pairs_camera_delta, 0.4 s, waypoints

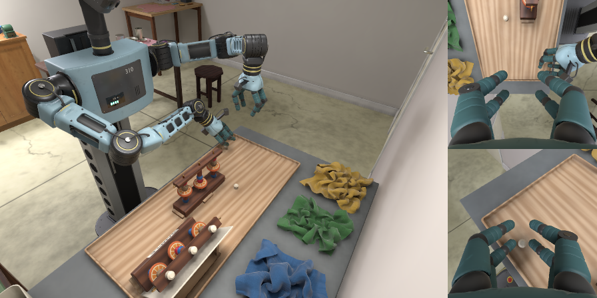R 21 -46 1130, 62 50 60, 23 61 -75, 22, tips 19 -19 130, 19 19 130, -19 18 130, -19 -18 130. L 88 -149 942, -3 78 63, -80 -39 45, 46, tips 19 31 131, 19 -31 131, -19 -31 131, -19 31 131. Base. Camera 736, 2 -78 -63

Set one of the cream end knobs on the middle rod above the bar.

R: position x=+0 y=+20 z=+16 grip=+3 thumb thumb_x=+0 thumb_y=-1 thumb_z=+1 index index_x=+0 index_y=+2 index_z=+1 middle middle_x=+0 middle_y=+2 middle_z=+1 ring ring_x=+0 ring_y=-2 ring_z=+1 | L: position x=+0 y=+0 z=+0 grip=+1 thumb thumb_x=+0 thumb_y=+0 thumb_z=+0 index index_x=+0 index_y=-1 index_z=+0 middle middle_x=+0 middle_y=+0 middle_z=+0 ring ring_x=+0 ring_y=+1 ring_z=+0 | base forward=+0 left=+0 turn_left=+0.0
